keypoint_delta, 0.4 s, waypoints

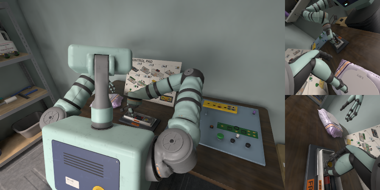R -119 559 698, -1 100 1, -34 -1 94, 12, tips 13 21 104, 13 54 106, 6 37 53. L -285 464 864, 0 100 0, -88 1 47, 81, tips 13 10 103, 18 -89 104, 3 -90 105. Base. Camera 1342, -5 52 85, 100 9 0

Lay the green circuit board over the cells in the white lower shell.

R500472500501501495498501504t501499500i500504500m500499504 L500500500 B500500500
